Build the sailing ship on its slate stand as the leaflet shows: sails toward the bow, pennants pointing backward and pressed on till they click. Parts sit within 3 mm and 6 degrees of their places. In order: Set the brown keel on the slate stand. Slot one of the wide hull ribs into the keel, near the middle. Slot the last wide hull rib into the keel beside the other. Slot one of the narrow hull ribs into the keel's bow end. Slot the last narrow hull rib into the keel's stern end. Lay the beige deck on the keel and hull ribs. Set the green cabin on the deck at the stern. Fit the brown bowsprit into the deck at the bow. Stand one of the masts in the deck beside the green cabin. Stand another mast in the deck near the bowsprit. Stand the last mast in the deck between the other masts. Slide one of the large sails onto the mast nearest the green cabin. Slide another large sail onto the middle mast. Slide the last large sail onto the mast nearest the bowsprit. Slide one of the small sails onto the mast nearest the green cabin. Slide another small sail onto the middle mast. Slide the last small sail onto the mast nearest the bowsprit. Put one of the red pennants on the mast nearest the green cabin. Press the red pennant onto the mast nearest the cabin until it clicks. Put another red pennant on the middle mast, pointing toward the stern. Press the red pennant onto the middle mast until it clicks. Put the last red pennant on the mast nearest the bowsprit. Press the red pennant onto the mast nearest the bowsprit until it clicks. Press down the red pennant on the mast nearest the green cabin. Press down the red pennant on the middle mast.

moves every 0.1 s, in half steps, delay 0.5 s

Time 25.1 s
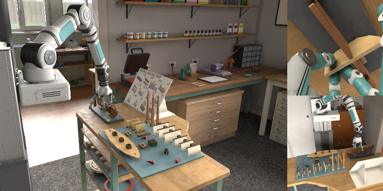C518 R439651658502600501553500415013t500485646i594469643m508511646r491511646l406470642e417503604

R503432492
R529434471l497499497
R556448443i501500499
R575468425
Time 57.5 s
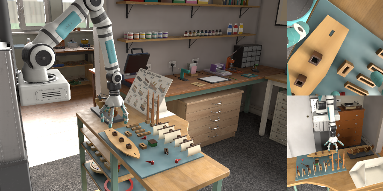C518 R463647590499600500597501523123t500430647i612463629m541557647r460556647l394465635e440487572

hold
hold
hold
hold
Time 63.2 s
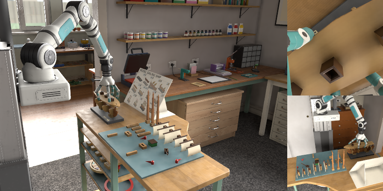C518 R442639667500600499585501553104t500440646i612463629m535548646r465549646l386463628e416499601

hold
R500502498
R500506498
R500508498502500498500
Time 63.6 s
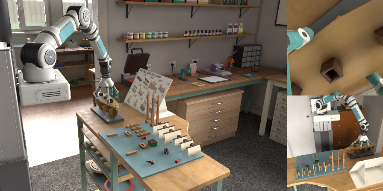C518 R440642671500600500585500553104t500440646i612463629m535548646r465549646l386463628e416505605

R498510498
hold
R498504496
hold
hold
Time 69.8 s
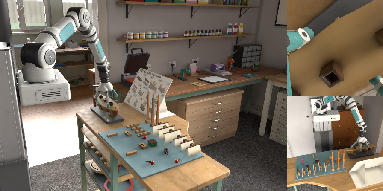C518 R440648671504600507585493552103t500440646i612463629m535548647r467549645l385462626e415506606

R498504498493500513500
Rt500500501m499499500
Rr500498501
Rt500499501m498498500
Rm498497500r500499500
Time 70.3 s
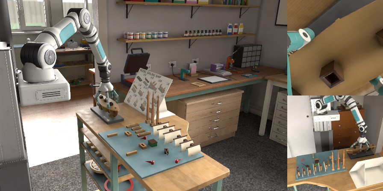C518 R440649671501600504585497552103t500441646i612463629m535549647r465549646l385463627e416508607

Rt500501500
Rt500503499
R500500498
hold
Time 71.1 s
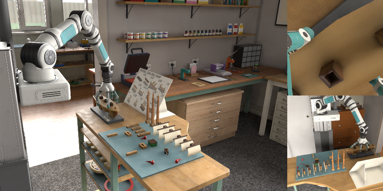C518 R440649671495600501585504552102t500440647i612463629m534547647r465547647l385462627e418510607

Rt500501500m501501500l501500501
Rt500501500m498498500l500499500
Rt500499500m498498500l501500500
Rm499499500r499501500l501500500
Rt500498500m500501500r499502500
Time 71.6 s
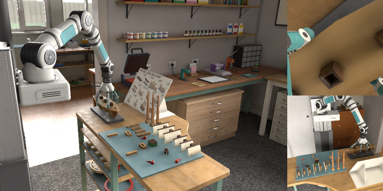C518 R440650671495600500585504552102t500440647i612463629m535548647r465547646l385462627e418511608

Rt500498500r498502500l501501501
R500488498t500495500m503505500r497505500l501501502
R500468498t500492500m505507500r495507500
R498450498m506508500r495507500l501501501
R498444498m504505500l501501501
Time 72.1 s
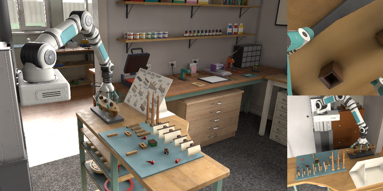C518 R440650671495600500585504552103t500439647i612463629m535548646r465548646l386462627e418511608

R498456496
Rl497499497
R500494498
Rl497499497
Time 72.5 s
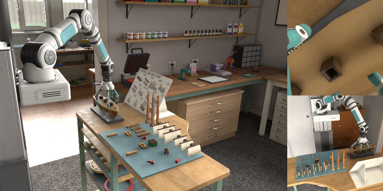C518 R440646672495600501585504552116t500433647i612463629m538553647r461553647l386463628e418509607

hold
R505482484498510502500t500505500m498497500r502497500l499500499
R521456466498526502500t500508500m496494500r504494500
R538448443498544500500t500511500m494492500r506492500
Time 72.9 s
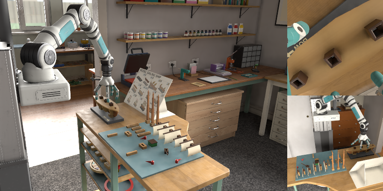C518 R440639671495600501585504552123t500430647i612463629m541556647r459556647l389464631e417503604

R547464428498558500500t500509500m493491500r507491500
R552480419496566502500m493491500r507491500
R554486417496568502500t500504500m493490500r507490500
R556488417496568502500t500504500m493490500r507490500
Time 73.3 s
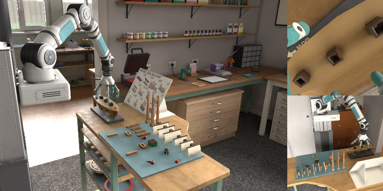C518 R441637670494600500588505548120t500433647i612463629m540555647r460555647l388464630e417502603

R554488417496568502500t500506500m493490500r507490500
R554486417496568502500t500509500m493490500r507490500
R554486417496568502500t500510500m493490500r507490500
R554486417494568501500t500511500m497496500r503496500
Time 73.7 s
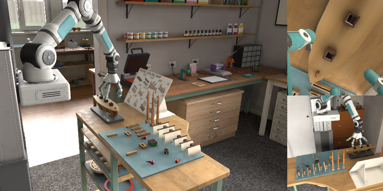C518 R451630655494600501600506506096t500443647i612463629m532545647r467545647l389464631e421493594

R554486417494568499500t500511500m497496500r503496500
R554486417496566500500t500503500m499499500r501499500
R554486417496566502500t500505498i500500501m495493498r505493498l500500499
R556488417496568502500t500502500m499499500r501499500l498499498
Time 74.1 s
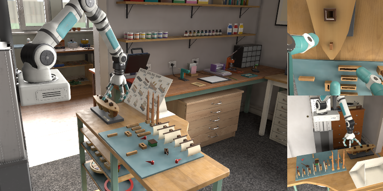C518 R463627637493600502590507456072t500451647i612463629m524534647r476533647l389464631e427487585

R556488417496568500500t500504500m499499500r501499500l498499498
R554490419496568500500t500503501
R554494417496568502500t500505499m497496499r503496499l499499499
R554504417496568502500t500511495i496501503m494491496r506491496l502501502
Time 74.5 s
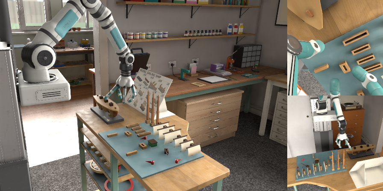C518 R475625620493600502557506418058t500461647i612463629m521529647r479529647l389464631e432483576

R554512417496566502500t500500501i500500499m501501500r499501500l499500499
R554526417496566502500t500497501
R554538417498568502500l498499498
R554552417500568502500i502500499l497499497
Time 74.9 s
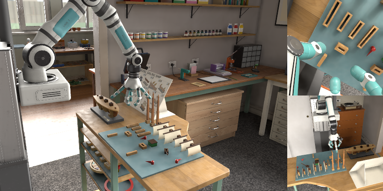C518 R489623601493600503504504400050t500466646i612463630m519527646r481526646l388464630e439481564

R554562417500568502500i500500501
R554572419500566502500i500500501l499499499
R552578423500564502500t500500501l499499499
R538580439500550500500
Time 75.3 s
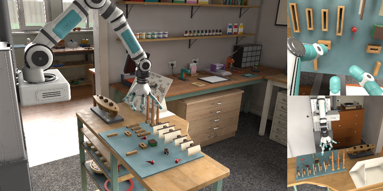C518 R499627586493600504461501408048t500467646i611464630m519526646r481526646l389464631e445483558

R519582466500526498500l499500499
R505562488500508498500i501500499
R500530498
hold
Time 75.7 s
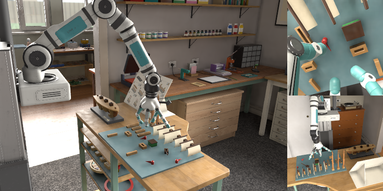C518 R511641569494599508421500438051t500466646i613463629m520527646r480527646l388463630e457493550

Ri502499498
hold
hold
Ri500500499
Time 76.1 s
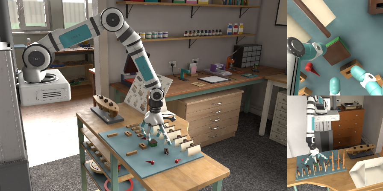C518 R515657562494599509411499454051t500466647i612464630m520527646r480527646l388464630e466506546

R498498500
hold
hold
R500498500i500500501
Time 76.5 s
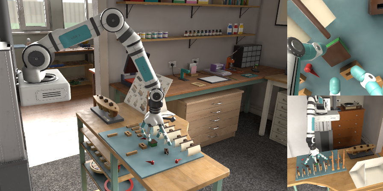C518 R515657562495599509411500453051t500466647i613463629m520527646r480527646l389464631e466507547

hold
R498498500t500499500i499501501l496499496
Ri494502505l501500501
Ri490503509l510503509
Ri491503507
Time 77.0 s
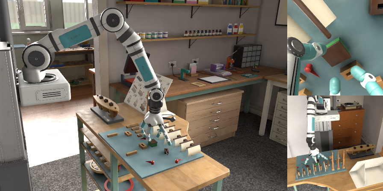C518 R515657563495599509412500453051t500466647i612464629m520527646r480527646l389464631e466507547

Rl511504508
Ri494502504l510503507
Ri493502504l509503506
Ri493502504l508503505
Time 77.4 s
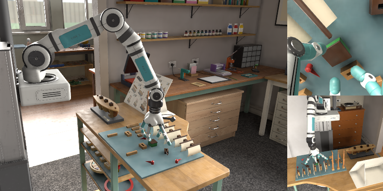C518 R515657563495599509412500453052t500465647i609465632m520527646r480527646l388464630e466507547

Ri494502503l503501502
Ri495502503l501501500
Ri495502502l501500500
Ri496501502l501500500
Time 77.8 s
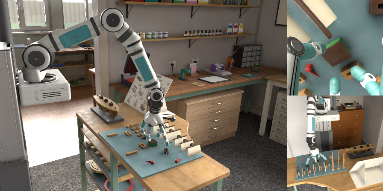C518 R515657563495599509412500453052t500465647i600468640m520527646r480527646l401468640e466507547

Rl503501501
Ri498501501
Ri498500500l503501501
Ri499500500l503501501
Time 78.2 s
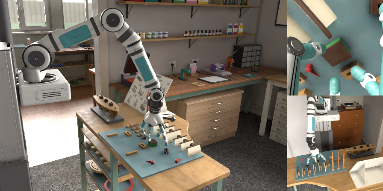C518 R515657563495599509412500453052t500465647i592470644m520527646r480527646l407470644e466507547

Ri499500500l503501501
Ri497501501l503501501
Rl503501501
Rl503501501
Ri498501500l503501501
Ri498501500
Ri498501500l502501500
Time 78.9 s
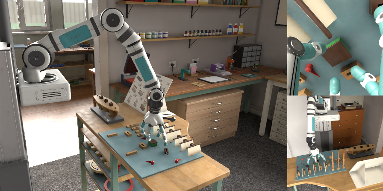C518 R515657563495599509412500453052t500465647i586472647m520527646r480527646l414472646e466507547

Ri497501501l502501500
Ri496501501l502501500
Rl503501500
Rl503501501
Ri498501500l504501501
Ri498501500l504501500
Ri498501500l503501500
Ri497501500l502501500
Rl503501500
Ri497501500
R498502498i497501500l503501500
R498524500i497501500l503501500
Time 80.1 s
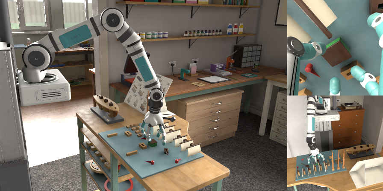C518 R515657563495599509412500453052t500465647i576475648m520527646r480527646l424476648e466507547

R500544500i497501500l503501500
R498544500i497501500l503501500
R498528498i497501500l503501500
R498512498i497501500l503501500
Rl503501500
R496506500i499500500
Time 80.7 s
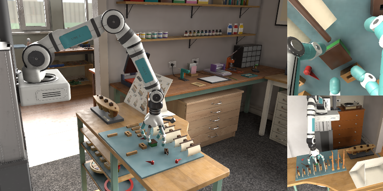C518 R515660563495599509412500453052t500465647i572477648m520527646r480527646l428477648e467509547

Rl503501499
Rt500506501m498497501r502497501
Rl502501499
Rt500507501l503501499
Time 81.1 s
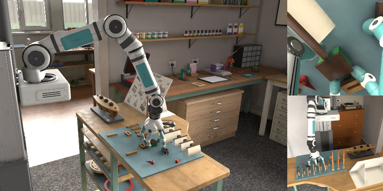C518 R516665563496600508412500453052t500465647i569478647m520527646r480527646l432478648e469514548

Rt500508499m498497501r502497501
Rm498497501r502497501
Rm497496500r503496500
Rt500504499m496495499r504495499
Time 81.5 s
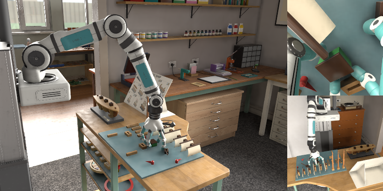C518 R516665563496600508411500454049t500468648i569478647m519526647r481526647l435479647e469514548

Rt500506498m496494498r504495498
Rt500508497m496494498r504494498
Rt500509496m496493497r504493498
Rt500510494m496492496r503492497
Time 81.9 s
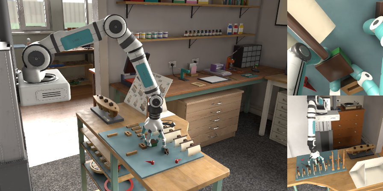C518 R516665563496600508411500454039t500475647i569478647m517524648r483524648l438480646e469514548

Rt500511494m497491497r503491497
hold
R496500500
R496480500
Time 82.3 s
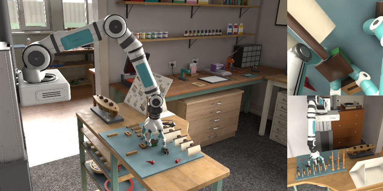C518 R516665563496600508411500454035t500476648i570478647m515522648r485522648l438480646e469514548

R496452500504498502500t500501501m498495498r502495498
R491416507502496502500t500502501m497492497r503492497
R482394520500492502500t500504500m497491496
R461410553500482500500t500508497m498491496r503491496
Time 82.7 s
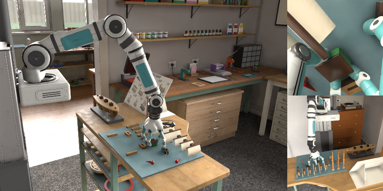C518 R516665563496600508411500454034t500477646i570478647m515522648r485522648l438480646e469514548

R442442585500472500500t500512495m498491496r503491496
R430466602500466502500t500515492
R428472604500464502500
R428474602502464500500
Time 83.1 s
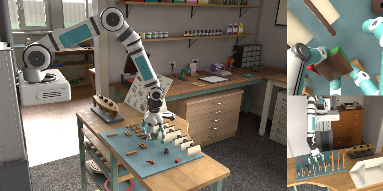C518 R514653564495599509412500452034t500474649i569478647m514520647r486520648l438480646e466506547

R428474602502466500500
R426474601502466502500
R428472602502464502500
R428474602500464502500
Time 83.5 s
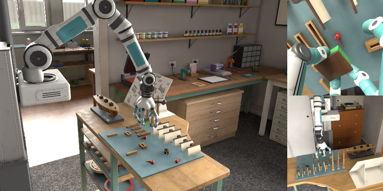C518 R502641582493600507424500435032t500475648i568478647m514519647r486520647l438480646e455494556

R430474602500466500500
R428474602502466500500
R428472600502466502500
R428474600502464502500
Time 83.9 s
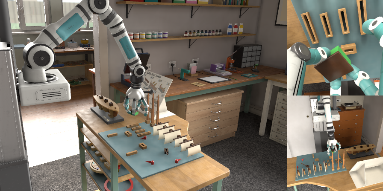C518 R487636604492599505444500417033t500475647i568478647m514519647r486520647l438480646e446489568

R428474602502464502500
R428474602502466500500
R430474602502466500500
R428480602502464500500
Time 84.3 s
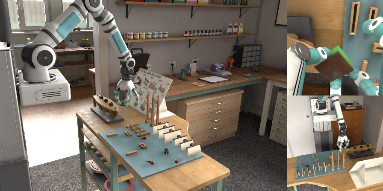C518 R471631626491600503467499406033t500475647i568478647m514519647r486520647l438480646e435487578

R428488602500464502500
R428496602500464502500t500505499m498498500r501496499
R428504602502466500500t500507498m497496499r501495498
R426514601502466500500t500509497m497495498r502493497
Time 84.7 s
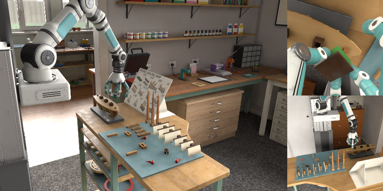C518 R454625651490599500496499400033t500475647i568478647m514519647r486520647l438480646e424489590

R428522602502466500500t500512496m497492497r502491497
R428528600502466502500t500514494m498491496r502490496
R433532594502466502500t500515493r501490496
R447546571502474500500
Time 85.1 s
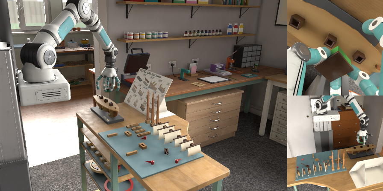C518 R441624671490599497520499402034t500475648i568478647m514520648r486521648l438480646e418495598

R466556543502484500500
R484538517
R498512502
hold
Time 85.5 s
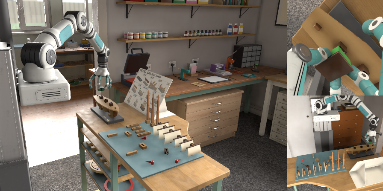C518 R426629693490599494544499410033t500476648i568478647m513520648r486520648l438480646e410511610

hold
hold
hold
hold
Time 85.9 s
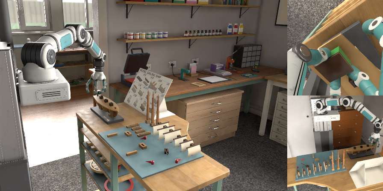C518 R419638702491599493553499415033t500476648i568478647m513521648r485521648l438480646e406528617

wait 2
R498500496505498494500
R496504496507498489500
R496506496507498491500
R496510496
hold
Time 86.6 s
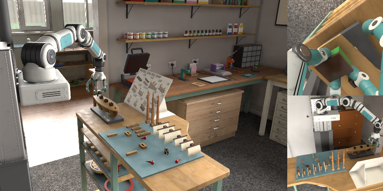C518 R420638702491599494553500415033t500476648i568478647m513521648r485521648l438480646e406528617

hold
hold
hold
hold
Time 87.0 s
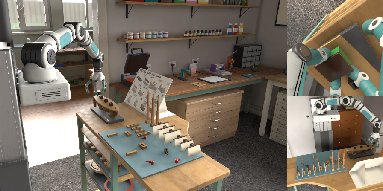C518 R419640701496600497554500416033t500476648i568478647m513521648r485521648l438480646e405525616

R500502498
R500506498
R500510496t500502499m500496499r502496499
R498508496t500503498m500493498r503494498
R498504496t500505497m500491497r504492497
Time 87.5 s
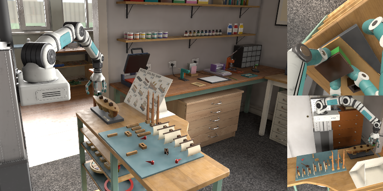C518 R419641702496600498554500416033t500476647i568478647m513521647r485521648l438480646e405525616

R498500498t500508496m500489496
Rt500511495r503491496
Rt500514494r502491496
Rt500500497i505499500m505501499r495502499l494498500
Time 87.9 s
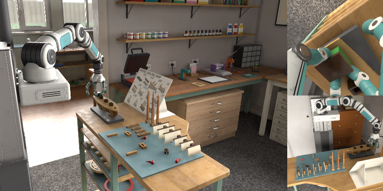C518 R420642702496600498554500416034t500475648i568478647m513521648r486521648l438480646e405527617

Rt500496498l496498500
Rt500496498l496498500
Rt500495498i504498500m504502499r496503500l497499500
Rt500491501i504498500m502504500r497505501
Rt500493502i504498500m501506500r498507501l497499501
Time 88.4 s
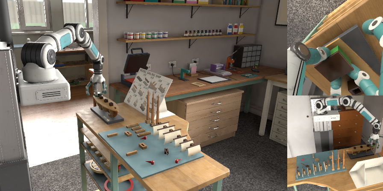C518 R420643701496600498554500416033t500475647i568478647m514519647r487520647l438480646e405527617

Ri504499499m500505501r500504501
Rt500500501i504499499r500501500l498499500
Ri504499499l497499500
Rr499499499l497499500
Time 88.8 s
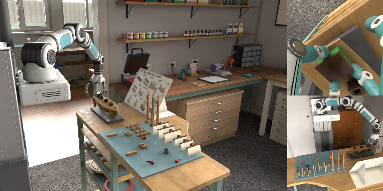C518 R419643702496600498554500416042t500471645i573476648m519522646r482523647l433478646e405527617

Rt500501500r499500499l497499500
Rl497499500
Rl497499500
R498496496
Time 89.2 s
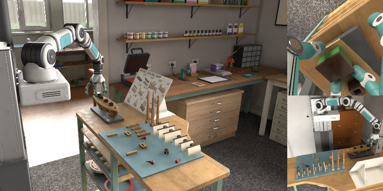C518 R419643702496600498554500416053t500464647i578475647m520527647r481528648l430477647e405527617

R498486496l497499500
R500472496l497499500
R507450485500498500500
R517438467500494498500l497499500
R536454435500488498500l497499500
R555484405500482496500l497499500
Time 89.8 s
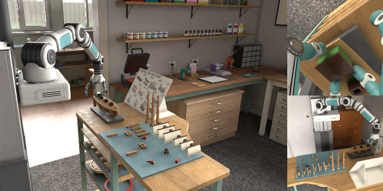C518 R419643701496600498554500416052t500465647i581474647m520527647r480528647l425475647e405527617

R565500390500480496500
R565500388500478496500
R565500388500478496500
R565500390500480496500
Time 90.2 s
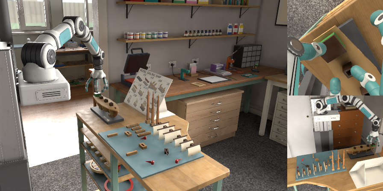C518 R422633697497600498556500417052t500465647i581474647m520527647r480528647l421474647e406518614

R563500389500480496500
R563500389500478496500
R565500390500478496500
R565500390498480496500
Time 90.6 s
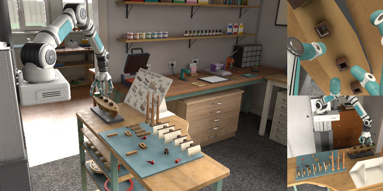C518 R436633675500600499568499427052t500465647i581474647m520527647r480528647l419473647e412502605

R565500388499480494500
R565502388501480494500
R565500390500480496500
R565500390500480496500
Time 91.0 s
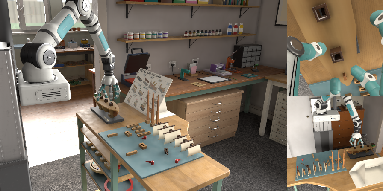C518 R450633651502600500579498439052t500465647i581474647m520527647r480528647l419473647e419492595

R565500390500478496500
R565500390500478496500
R565502390501480494500
R563502389501480494500
